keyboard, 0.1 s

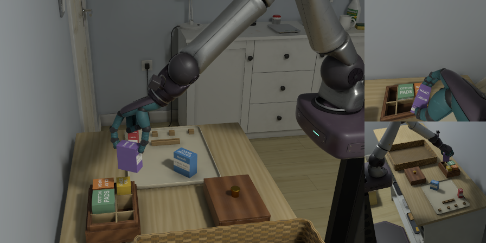R -131 519 908, -13 93 -33, -93 0 37, 50, tips 15 13 124, 23 78 125, 7 79 125, -10 42 56, -22 41 51. Base. Camera 725, 0 45 90, 100 0 0

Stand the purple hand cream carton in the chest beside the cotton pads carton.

> a12 f7 s19 q6 x15
